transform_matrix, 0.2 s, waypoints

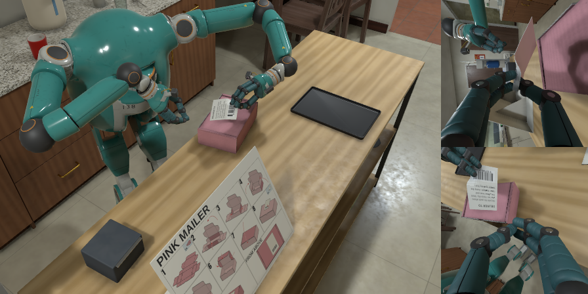R 399 45 169, 19 60 -78, 68 -66 -34, 0, tips 0 -4 145, 12 5 146, -12 4 146. L 438 228 167, 5 -96 -27, -1 27 -96, 0, tips 0 7 145, 12 -4 146, -12 -7 146. Base. Camera 1331 -437 995, -61 41 -68, 56 83 0
right matrix: 0.714 0.675 0.186 0.399 0.465 -0.655 0.595 0.045 0.524 -0.338 -0.781 0.169; gripper: 0.000; thumb: 0.000 -0.004 0.145; index: 0.012 0.005 0.146; middle: -0.012 0.004 0.146
left matrix: -0.998 -0.015 0.053 0.438 -0.055 0.269 -0.962 0.228 0.000 -0.963 -0.269 0.167; gripper: 0.000; thumb: 0.000 0.007 0.145; index: 0.012 -0.004 0.146; middle: -0.012 -0.007 0.146
base: 0.000 0.000 0.000

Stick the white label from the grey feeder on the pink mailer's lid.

right matrix: 0.714 0.675 0.186 0.399 0.464 -0.655 0.596 0.044 0.525 -0.339 -0.781 0.169; thumb: 0.000 -0.002 0.144; index: 0.012 0.004 0.146; middle: -0.012 0.002 0.146
left matrix: -0.999 -0.015 0.053 0.438 -0.055 0.270 -0.961 0.226 0.000 -0.963 -0.270 0.168; thumb: 0.000 0.001 0.142; index: 0.012 0.003 0.143; middle: -0.012 -0.002 0.145
base: -0.013 0.024 0.010
